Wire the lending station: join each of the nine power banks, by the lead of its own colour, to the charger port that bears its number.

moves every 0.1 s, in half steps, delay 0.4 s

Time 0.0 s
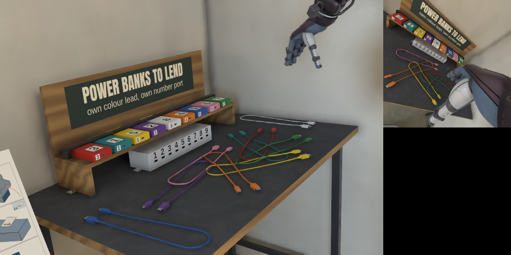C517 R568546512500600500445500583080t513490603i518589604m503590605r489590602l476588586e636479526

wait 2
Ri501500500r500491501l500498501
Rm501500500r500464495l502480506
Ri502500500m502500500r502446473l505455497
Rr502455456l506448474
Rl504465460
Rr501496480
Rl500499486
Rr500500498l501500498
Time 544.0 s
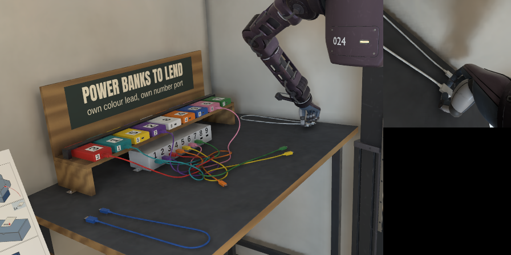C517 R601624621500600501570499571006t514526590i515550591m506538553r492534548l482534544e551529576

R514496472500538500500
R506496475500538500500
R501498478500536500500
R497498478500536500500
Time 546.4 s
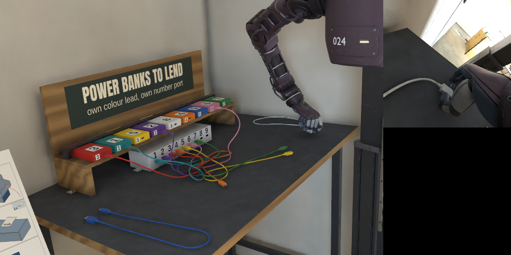C517 R595623597501600500565500424006t514526590i515550591m506538553r492535547l482535543e556527578

R446500492500532500500
R437502496500526500500
R431502497500522500500
R433500498500518500500
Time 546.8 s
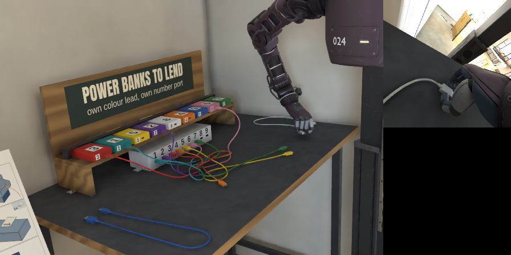C517 R587623596500600500543500409006t514526590i515550591m506538553r492535547l482535543e556527578

R445502498500516500500
R459504498500512502500
R477506497500506502500
R489510496
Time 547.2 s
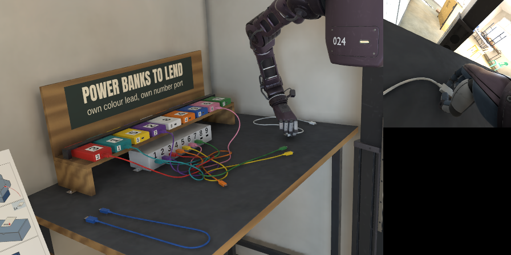C517 R574623595501600500525499403006t514526590i515550591m506538553r492535547l482535543e554528577

R497508496500502500500
hold
hold
hold
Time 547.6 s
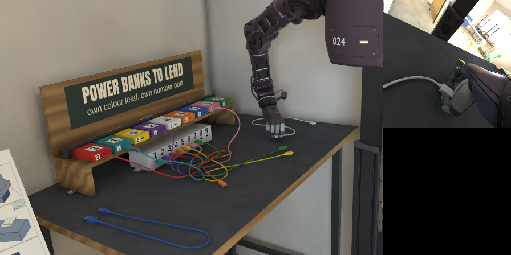C517 R567625595500600500518500402006t514526590i515550591m506538553r492535547l482535543e554530577

Rt501503499i501496498
Rt501500500i500499500
Rt500498500i500502500
Rt499495501i499504500
Rt498490501i498511500m500499502r500500501l500500501
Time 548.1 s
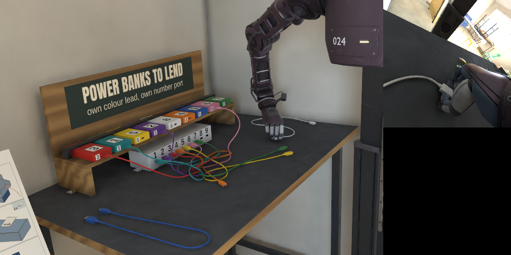C517 R566626595500600499517499401006t514526590i515550591m506538553r492535547l482535543e554531577

Rt499491501i499511500m500500505r500498503l501498502
Rt500496500i499507500m500500506r500499505l501498504
Rm500500505l500499503
Rm500500504r500500502l500499503
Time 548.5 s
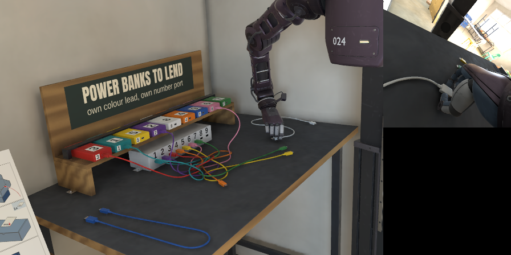C517 R566626595500600499517499401013t514521591i514555592m506538553r492535547l481535543e554531577

Rm500499504r500500502l500500504
hold
Rr500500502l500500501
R499494496r500500502l500500501
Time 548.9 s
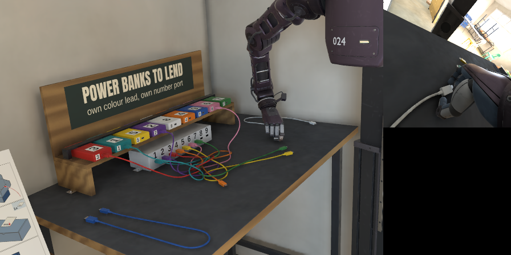C517 R566626595500600499517499401020t514517591i514562592m506537559r492534552l482533547e554531577

R499486496
R497476496
R491468495r500500501
R485460494
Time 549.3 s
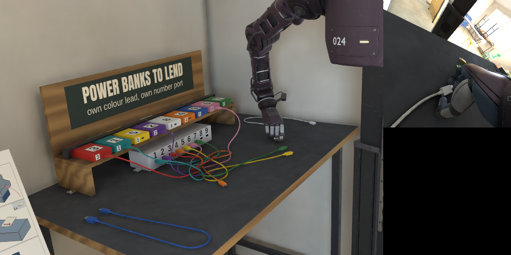C517 R566625595500600499517499401020t514517591i514562592m506537562r492534554l482533549e554530577

R479452493
R479456493
R485466494
R491480495
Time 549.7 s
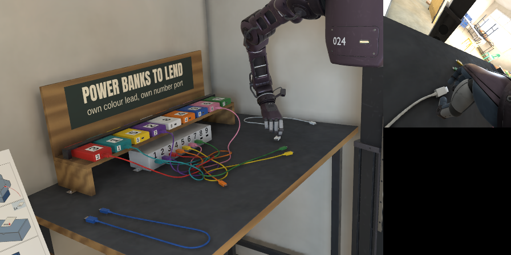C517 R565619595500600500517500401020t514517591i514562592m506537562r492534555l482533550e549524577

hold
hold
hold
R500498498
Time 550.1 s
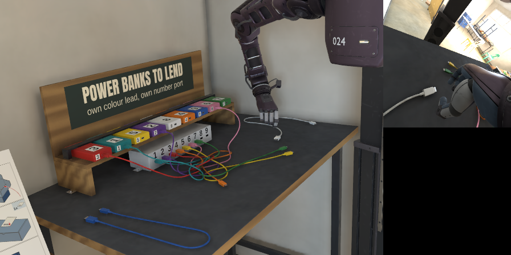C517 R562612594500600500517500401020t514517591i514562592m506537562r492534555l482533550e543517577

hold
Rt500499503i500503505m499500504
Rt500492510i501511511m499504519
Rt500481513i503521513m498521536
Rt500477510i504522508m499541537
Rt500481503i505513502m499545525
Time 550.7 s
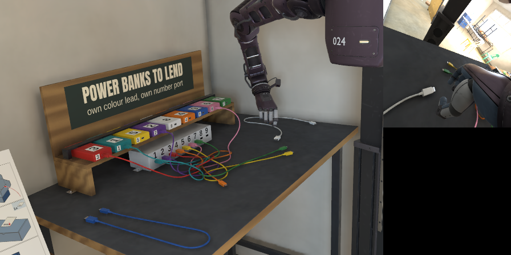C517 R561612594500600499517499401020t514517591i513563593m505536563r492534555l482533550e543517577

Rt499490499i504506499m502535508
Rt499495499m502519501
hold
hold
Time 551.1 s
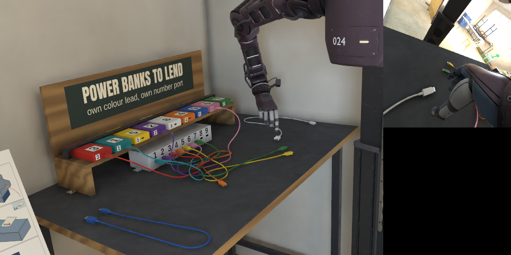C517 R561612594500600499517499401071t514494604i517587605m503571604r492534555l482533550e543517577

hold
Ri500501500 B500501500
B497508500
B492519500
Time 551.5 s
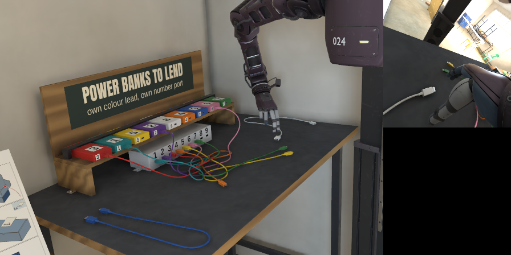C517 R561612594500600499517499401080t513489603i520589604m505590606r492534555l482533550e543517577

B489527500
B491523500
B496511500
hold
hold
